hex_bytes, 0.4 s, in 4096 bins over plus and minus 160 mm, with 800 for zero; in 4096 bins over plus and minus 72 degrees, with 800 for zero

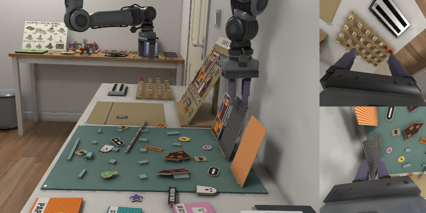R 242 243 901, 7 100 0, -100 7 -4, 27. L -60 222 1648, 0 100 0, -53 0 85, 94. Base. Camera 1214, 1 29 96, 100 -4 0

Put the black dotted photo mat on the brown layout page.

8048BC7F67BB8057FFFFF800800800800800800000800800800
